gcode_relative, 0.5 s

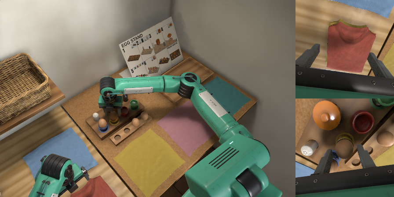R 689 -72 102, 0 0 -100, -71 -71 0, 56. L 477 281 169, -1 0 -100, 0 -100 0, 110. Base. Camera 90 266 1070, 44 -43 -79, -69 -72 1

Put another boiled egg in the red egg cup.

T1 G91 G1 X-37.7 Y-31.2 Z26.1
T2 G91 G1 X0.0 Y0.4 Z-0.1
